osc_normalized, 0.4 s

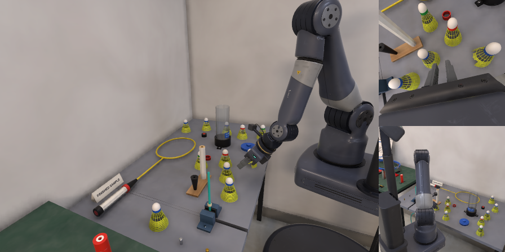R 336 236 68, 63 7 -78, 11 -99 0, 20. Base. Camera -30 882 526, 66 -66 -36, -72 -69 -6

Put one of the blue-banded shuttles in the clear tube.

[0.053, 0.133, 0.291, -0.009, -0.012, 0.000, 0.09, 0.000, 0.000, 0.000]
